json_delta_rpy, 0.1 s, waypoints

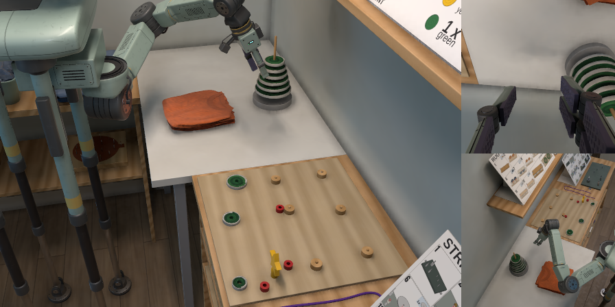R 681 122 1031, 40 10 -91, -22 97 0, 53. Base. Camera 450 -1233 1728, 8 80 -60, 99 -10 0

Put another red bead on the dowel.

{"arm": {"position": {"x": -16.8, "y": -104.9, "z": 6.4}, "rotation": {"roll": -0.3, "pitch": 0.1, "yaw": 1.5}, "grip": 0.29}, "base": {"forward": 0.3, "left": 0.0, "turn_left": 0.0}}
